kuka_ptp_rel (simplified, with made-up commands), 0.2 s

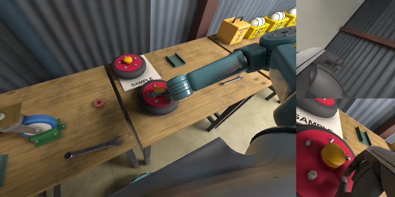R joints 89 56 -113 132 33 -89 121, 413 -271 54, 0 0 -100, 83 -56 0, 6, tips 18 32 106, 18 62 108, 6 43 74. L joints 32 99 21 133 34 -80 145, 434 438 631, 100 -9 2, -8 -96 -26, 96, tips 15 12 123, 21 -106 124, 4 -106 125. Torso joints 309. Base. Head -25 54. Camera 134 -31 535, 53 -25 -81, -42 -91 0

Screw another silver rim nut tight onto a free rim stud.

R: PTP_REL {A1 1.05, A2 4.83, A3 -1.54, A4 0.90, A5 -3.85, A6 9.88, A7 -11.81}
R: GRIP(0.0)
R: SET_thumb({thumb_x 0.0, thumb_y 4.9, thumb_z 0.1})
R: SET_index({index_x 0.6, index_y -5.1, index_z 0.4})
L: PTP_REL {A1 -0.15, A2 0.08, A3 -0.03, A4 -0.14, A5 -0.06, A6 0.16, A7 0.09}
